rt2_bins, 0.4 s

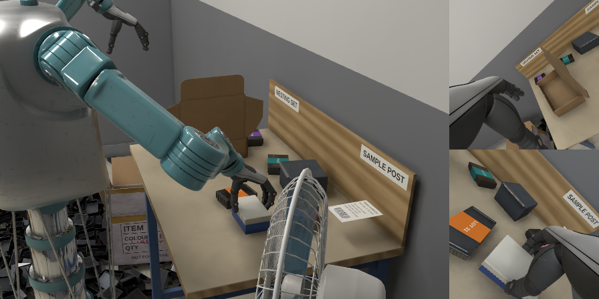R 441 -291 52, 0 2 -100, 96 -28 0, 66, tips 15 7 125, 21 88 125, 4 89 125. L 383 273 373, 0 0 -100, -99 14 0, 96, tips 15 12 123, 21 -106 124, 4 -106 125. Base. Camera -270 -1186 713, 53 75 -40, 82 -58 0

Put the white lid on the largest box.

0 128 128 128 128 128 128 52 126 100 131 128 147 129 128 140 129 128 128 128 128 128 128 0 128 128 128 128 128 128 128 128 128 128 128 128
